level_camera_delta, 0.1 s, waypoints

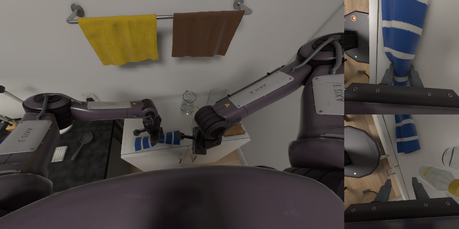R 110 558 193, -3 97 26, 7 -25 96, 48. L -95 672 255, 0 100 0, -19 0 98, 31. Base. Camera 1041, 0 84 54, 100 0 0

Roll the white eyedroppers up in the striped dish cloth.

R500500501501499500500 L500501501500501500498 B500500500
